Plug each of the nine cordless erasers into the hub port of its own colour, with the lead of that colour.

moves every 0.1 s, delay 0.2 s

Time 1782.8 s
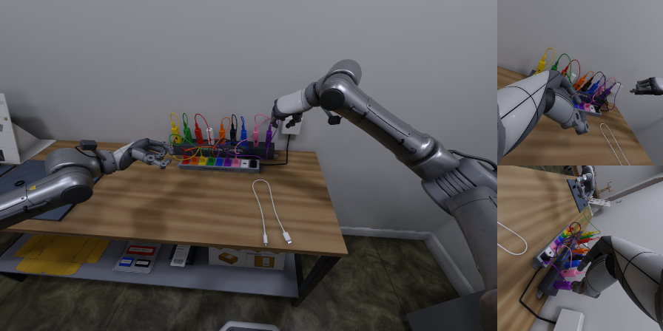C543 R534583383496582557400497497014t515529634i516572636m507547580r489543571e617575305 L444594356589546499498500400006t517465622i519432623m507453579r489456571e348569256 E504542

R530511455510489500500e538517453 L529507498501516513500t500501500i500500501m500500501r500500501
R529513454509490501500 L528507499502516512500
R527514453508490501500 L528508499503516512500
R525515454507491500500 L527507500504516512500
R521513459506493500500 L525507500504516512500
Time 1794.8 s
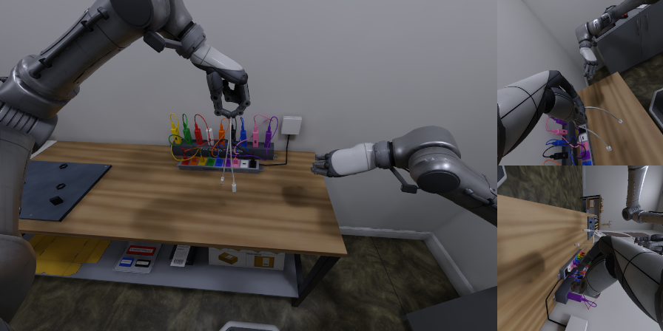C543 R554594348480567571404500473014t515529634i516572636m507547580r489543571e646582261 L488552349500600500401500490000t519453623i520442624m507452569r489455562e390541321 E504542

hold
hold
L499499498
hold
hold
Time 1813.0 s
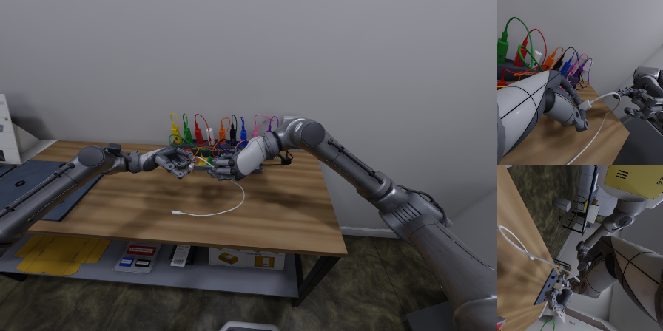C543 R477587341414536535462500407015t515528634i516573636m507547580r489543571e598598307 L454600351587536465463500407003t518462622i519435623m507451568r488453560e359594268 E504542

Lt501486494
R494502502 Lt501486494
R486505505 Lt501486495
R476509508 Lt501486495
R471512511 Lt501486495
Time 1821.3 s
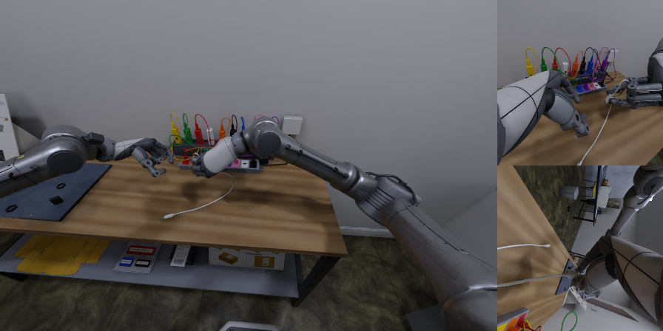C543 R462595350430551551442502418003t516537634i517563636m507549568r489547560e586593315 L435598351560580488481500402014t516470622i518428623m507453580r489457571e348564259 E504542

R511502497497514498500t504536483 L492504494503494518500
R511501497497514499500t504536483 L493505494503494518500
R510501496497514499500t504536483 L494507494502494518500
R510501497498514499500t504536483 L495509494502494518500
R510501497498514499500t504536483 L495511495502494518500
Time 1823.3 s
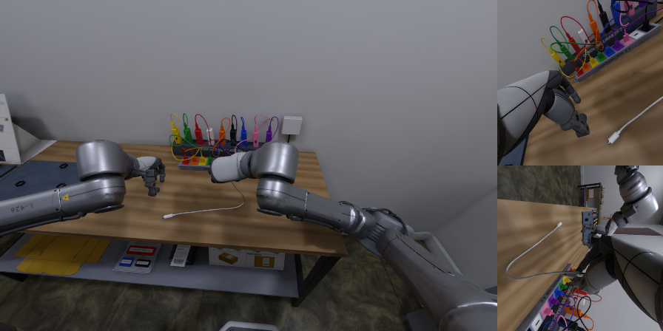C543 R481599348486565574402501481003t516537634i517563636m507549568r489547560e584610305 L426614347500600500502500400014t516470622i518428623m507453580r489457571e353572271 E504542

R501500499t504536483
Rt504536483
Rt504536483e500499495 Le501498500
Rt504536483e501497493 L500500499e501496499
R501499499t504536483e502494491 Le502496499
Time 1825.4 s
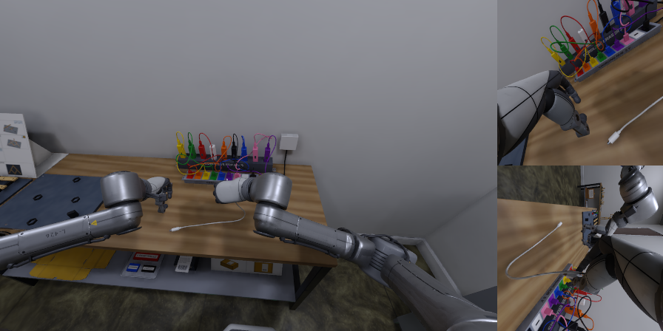C543 R481622349486565574402501481003t516537634i517563636m507549568r489547560e587623292 L426637347500600500502500400014t516470622i518428623m507453580r489457571e355586267 E504542

Rt504536483 L501502494500497500500t500498500i500503500
Rt504536483 L500508487500493500500t500497499i500503499r500500499
Rt504536483 L499515479500489500500t500499500i500500501r500499500
Rt504536483 L498519473500485500500t500498500i500501500
Rt504536483 L498519472500484500500t500493499i501507498m500500498r500500498
Rt504536483 L499518474500488501500t500499500i500502499m499500500r500501500
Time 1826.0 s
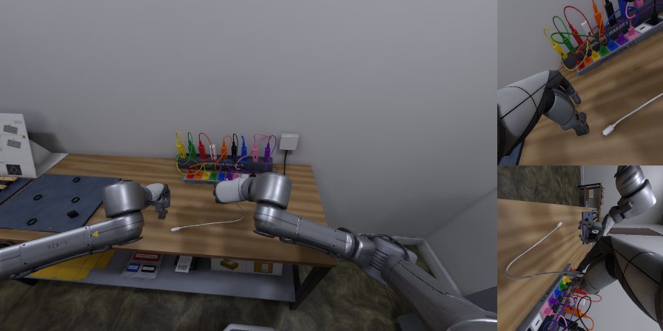C543 R481622348486565574402501481003t516537634i517563636m507549568r489547560e587623292 L425642340500600500516500401011t517468622i518429624m507453580r489456571e356593263 E504542

Rt504536483 L500513482500493501500i500499501
Rt504536483 L500506491t499503501m500500502r500500501
Rt504536483 L501501497
Rt504536483
Rt504536483 L501499499
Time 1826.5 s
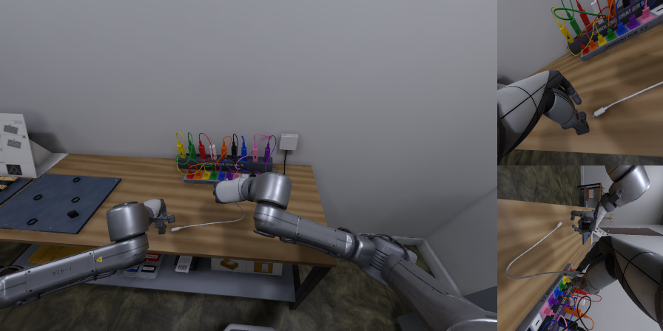C543 R481622349486565574402501481003t516537634i517563636m507549568r489547560e587623292 L425648332500600500528500404009t517467622i518431624m507453580r490457571e358599258 E504542

Rt504536483 L504506500
Rt504536483 L510519501e509514504
Rt504536483 L512527501
Rt504536483 L508526500
Rt504536483 L502521499
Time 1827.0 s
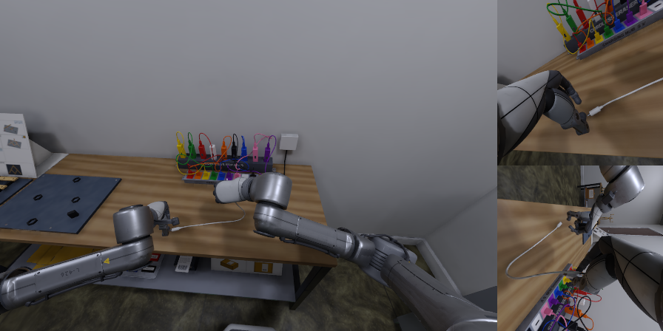C543 R481622349486565574402501481003t516537634i517563636m507549568r489547560e587623292 L428654333500600500528500404009t517468622i518431624m507453580r490457571e361604259 E504542

Rt504536483 L500514498
Rt504536483 L500507499500500500500
Rt504536483 L501503499
Rt504536483 L501501499
Rt504536483 L501501499
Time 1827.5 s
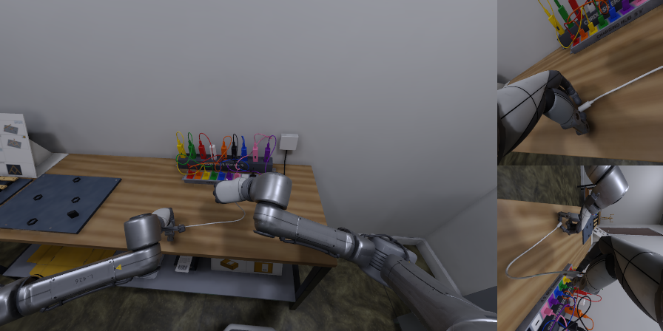C543 R481622349486565574402501481003t516537634i517563636m507549568r489547560e587623292 L428661333500600500528500404009t517468622i518431623m507453580r490457571e363607257 E504542

Rt504536483
Rt504536483
Rt504536483 Li499499501
Rt504536483 Lt501496500i500502501
Rt504536483 Lt501495500i500504501
Rt504536483 Lt501495500
Rt504536483 Lt501495500i501505500
Rt504536483 Lt501495500i501505500
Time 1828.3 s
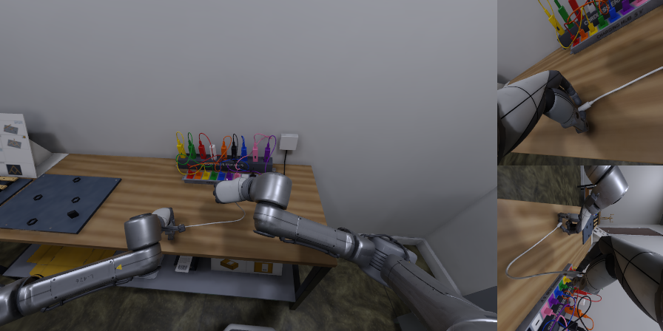C543 R481622349486565574402501481003t516537634i517563636m507549568r489547560e587623292 L428661333500600500528500404003t517463622i518434624m507453580r490457571e363607257 E504542

Rt504536483 Lt501495500i501505500
Rt504536483 Lt500498499i500502499
Rt504536483 Lt501494497i501505497m500500497r500500498
Rt504536483 Lt501490495i501509495r500500497
Rt504536483 Lt501490496m500500496r500500497
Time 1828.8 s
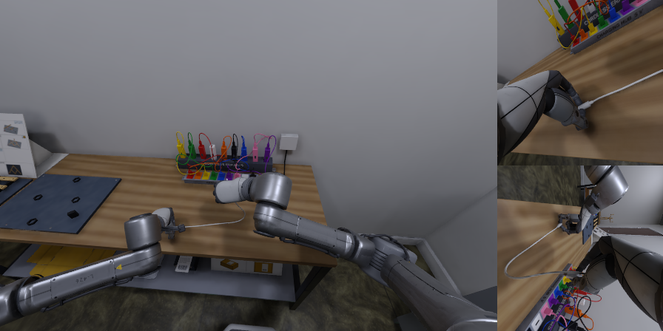C543 R481622349486565574402501481003t516537634i517563636m507549568r489547560e587623292 L428661333500600500528500404000t518460622i519436623m507453580r489457571e363607257 E504542

Rt504536483 L501497498t501491497m500500497r500500497
Rt504536483 L501492498t501491497m500500497r500500497
Rt504536483 L502484500t501491497m500500497r500500497
Rt504536483 L503476501t501491497m500500497r500500497
Rt504536483 L504470503501501497500e494485510
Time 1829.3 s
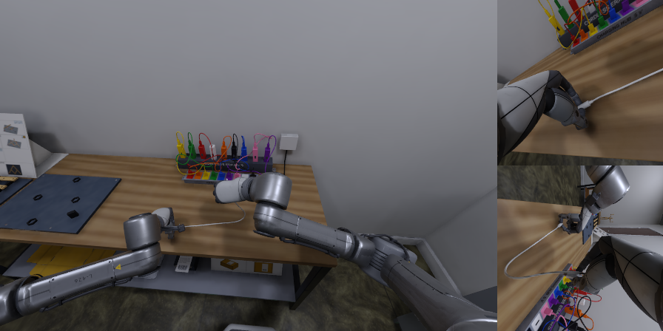C543 R481622349486565574402501481003t516537634i517563636m507549568r489547560e587623292 L428659333500600500528500404000t518459622i519437623m507453574r490457565e362607258 E504542

Rt504536483 L506468503502501492500t501491497m500500497r500499497
R502502501500501500500t504536483 L507470504503501487500t501491496i502509496m500500497
R505508505500502500500t504536483 L507474504504502484500t501491496m500500497
R509514511500504500500t504536483 L507477505505502483500t501491497m500499498r500499499
R512518517500506500500t504536483 L508480505505502482500t500491497
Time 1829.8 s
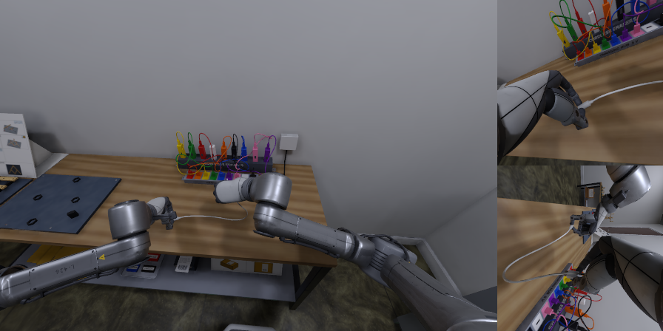C543 R482623350487565575402501482003t516537634i517563636m507549568r489547560e587623292 L432645335516599504526499403000t518459622i519437623m507453569r490456562e358599257 E504542

R513520520501507501500t504536483 L509481506505501482500t500491497m500499499r499498499
R513521521501508501500t504536483 L509483506504501483500t500491496
R512520522500509500500t504536483 L510484506504502483500t500491496
R511518524500510500500t504536483 L511485507505502483500t500491496
R510517525501509500500t504536483 L512485508505501482500t500491497e501505490
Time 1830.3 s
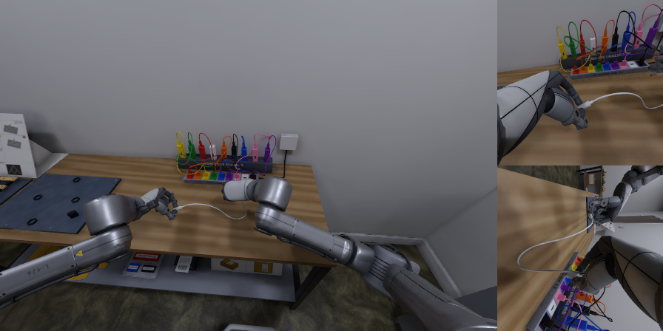C543 R488633360496565576400500494003t516537634i517563636m507549568r489547560e587627287 L437635339545589510523499403000t518459622i519437623m507452568r489453560e354595249 E504542

R509516526501508500500t504536483 L513486509504501482500
R508513526500506500500t504536483 L514486509504502483500
R506510524t504536483 L516486510504502483500
R506507520501501500500t504536483 L517487511504501482500
R504505517t504536483 L518487511504501482500
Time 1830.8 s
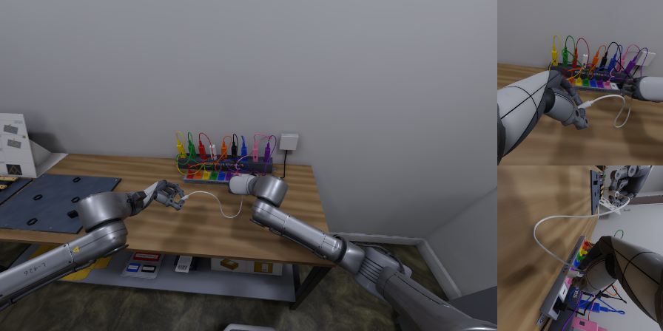C543 R493642375505566575400500506003t516537634i517563636m507549568r489547560e583628287 L446627345572568514519499402000t518459622i519437623m507452568r489453560e356599246 E504542

R503502514t504536483 L520487512504501483500
R502501511t504536483 L523487514504502483500
R502501507500500500500t504536483 L523488515503502484500
Rt504536483 L522490513502501486500
Rt504536483 L518491511502500490500
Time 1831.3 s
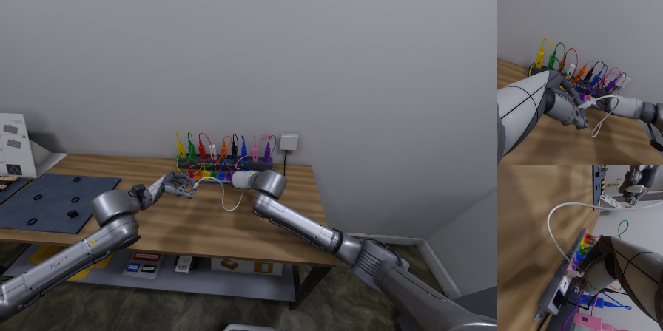C543 R494643381505565576400500507003t516537634i517563636m507549568r489547560e582626290 L456620352588545515517500401000t518459622i519437623m507452568r489453560e363610249 E504542

Rt504536483 L515493508502500493500
Rt504536483 L510495505501500496500
Rt504536483
Rt504536483 L502499500500500499500
Rt504536483 L501499499
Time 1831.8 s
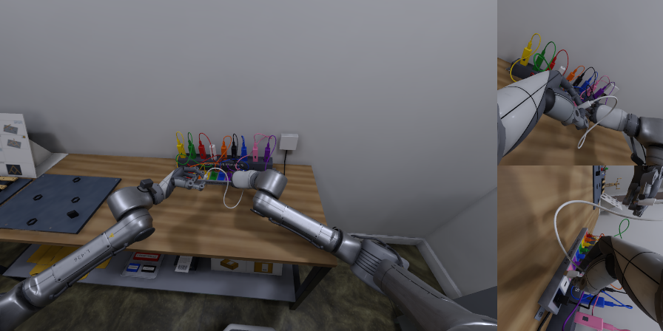C543 R494643381505565576400501507003t516537634i517563636m507549568r489547560e582626290 L462617356593535515516500401000t518459622i519437623m507452568r489453560e369617252 E504542

Rt504536483
Rt504536483
Rt504536483
R501499500t504536483
R501500504t504536483
R501500507t504536483
R501500510t504536483
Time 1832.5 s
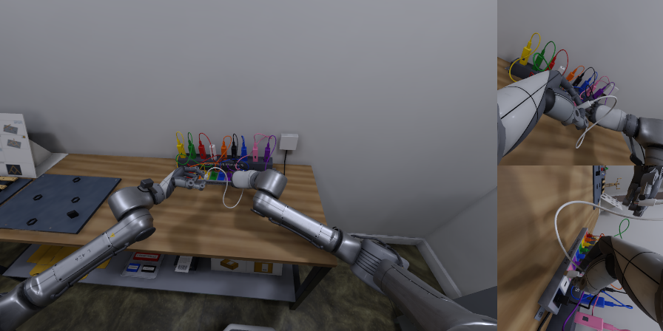C543 R494644382505565576400501507003t516537634i517563636m507549568r489547560e582626290 L462617356593534515516500401000t518459622i519437623m507452568r489453560e369617252 E504542

R502500512t504536483
R502500512t504536483
R502499512t504536483
R501498511t504536483
R502499511t504536483
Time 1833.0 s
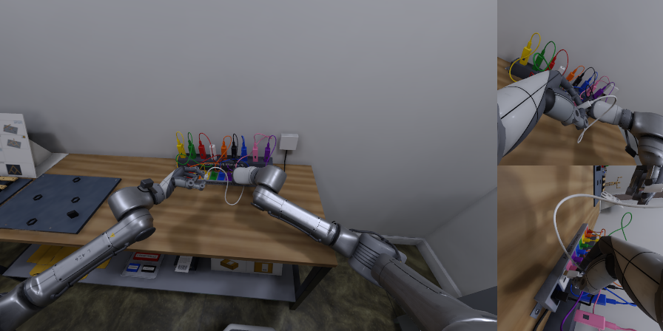C543 R494644389505565576400501507003t516537634i517563636m507549568r489547560e581623294 L462617356593534515516500401000t518459622i519437623m507452568r489453560e369617252 E504542

R502499510t504536483
R502499509t504536483
R501499507t504536483
R501499505t504536483
R501499504t504536483
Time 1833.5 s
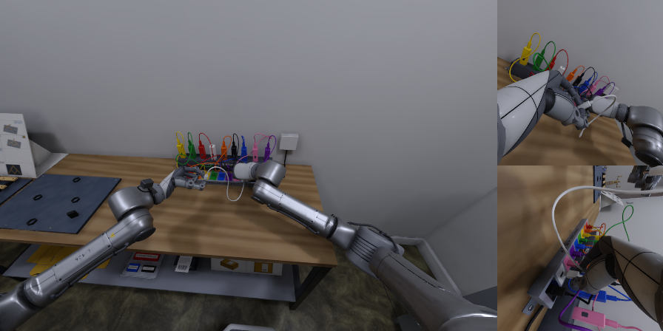C543 R494644393505565576400501507003t516537634i517563636m507549568r489547560e580621297 L462617356593534515516500401000t518459622i519437623m507452568r489453560e369617252 E504542

R501499502t504536483
Rt504536483
Rt504536483
Rt504536483
Rt504536483
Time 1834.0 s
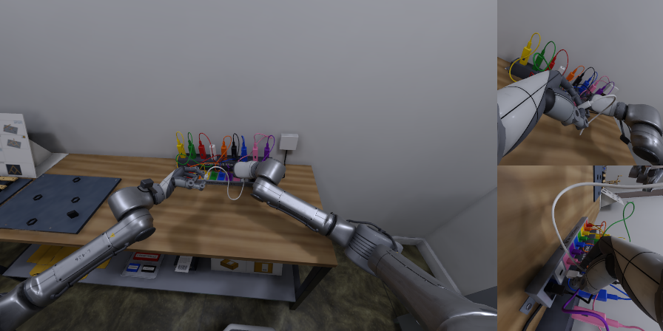C543 R494644395505565576400501507003t516537634i517563636m507549568r489547560e580620298 L462617356593534515516500401000t518459622i519437623m507452568r489453560e369617252 E504542

Rt504536483
R501500499t504536483
R502501498501501502500t504536483
R502503498501501503500t504536483
R502503498t504536483
R501503499t504536483
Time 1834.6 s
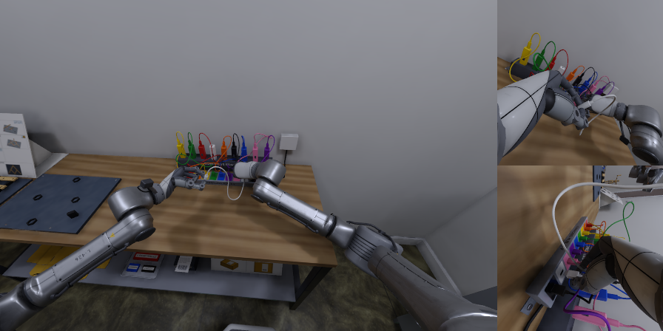C543 R495645395505565576400498507003t516537634i517563636m507549568r489547560e579622296 L462617356593534515516499401000t518459622i519437623m507452568r489453560e369617252 E504542

R501503499t504536483
R501503499t504536483
R501504499t504536483
R501504500t504536483
Rt504536483
